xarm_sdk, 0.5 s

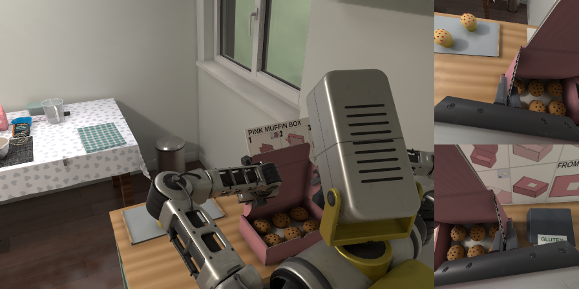R 414 -351 1043, 58 -1 -81, -1 -100 0, 2. L 459 -98 1044, 55 -20 -81, -34 -94 0, 2. Base. Camera -185 471 1711, 72 -50 -48, -57 -82 0
right.set_servo_cartesian([413.7, -351.5, 1042.6, 179.8, -35.6, -0.5])
right.set_gripper_position(19)
left.set_servo_cartesian([458.8, -97.9, 1043.5, 180.0, -35.7, -19.9])
left.set_gripper_position(19)
base.move(0.0, 0.0, 0.0)

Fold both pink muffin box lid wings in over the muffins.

right.set_servo_cartesian([416.0, -338.4, 1042.7, 179.9, -35.6, -18.9])
right.set_gripper_position(0)
left.set_servo_cartesian([456.1, -110.6, 1043.6, 179.9, -35.7, -1.2])
left.set_gripper_position(0)
